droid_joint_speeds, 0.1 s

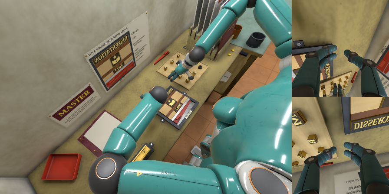R joints 115 58 -117 121 62 -47 17, 478 -139 75, 41 9 -91, 10 98 14, 18, tips 0 -18 145, 12 17 147, -12 16 147. L joints 93 59 -86 121 -117 67 89, 475 111 94, 40 -11 -91, 92 1 40, 17, tips 0 18 145, 12 -16 147, -12 -17 147. Torso joints 470. Base. Camera 214 351 740, 39 -35 -85, -76 -64 -8

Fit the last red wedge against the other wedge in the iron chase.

[0.17, 0.08, -0.48, -0.60, 0.43, 0.53, -2.22, 0.86, 0.000, 0.000, 0.000, 0.000, 0.000, 0.000, 0.000, 0.000, 0.000, 0.00, 0.00, 0.00, -0.01, 0.00, 0.00, 0.00, 0.86, 0.000, 0.000, 0.000, 0.000, 0.000, 0.000, 0.000, 0.000, 0.000, 0.000, 0.000, 0.000, 0.00]
